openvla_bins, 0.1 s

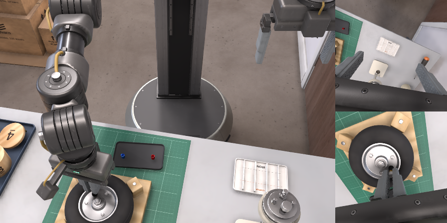R -162 160 716, 0 63 78, -96 -21 18, 8. L 230 -103 614, 1 62 78, 100 0 -1, 110. Camera 1554, -1 -62 -78

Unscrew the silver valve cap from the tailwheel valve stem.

128 128 128 128 128 128 54 128 128 128 128 128 128 255
